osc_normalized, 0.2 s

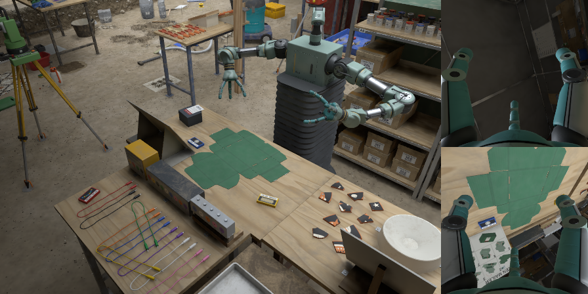R 498 -213 1033, 32 42 -85, 52 68 53, 142, tips 0 -82 147, 71 41 147, -71 41 147. L 503 342 1184, 79 -44 44, 40 -17 -90, 142, tips 0 82 147, 71 -41 147, -71 -41 147. Base. Camera 1774 1095 2030, -53 -60 -60, -73 69 -4

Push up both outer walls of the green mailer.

[0.000, 0.000, 0.000, 0.000, 0.000, 0.000, -1.00, 0.000, 0.000, 0.000, 0.000, 0.000, 0.000, 0.000, 0.000, 0.000, 0.014, -0.037, -0.093, 0.062, 0.137, -0.015, -1.00, 0.000, 0.000, 0.000, 0.000, 0.000, 0.000, 0.000, 0.000, 0.000, 0.000, 0.000, 0.000]
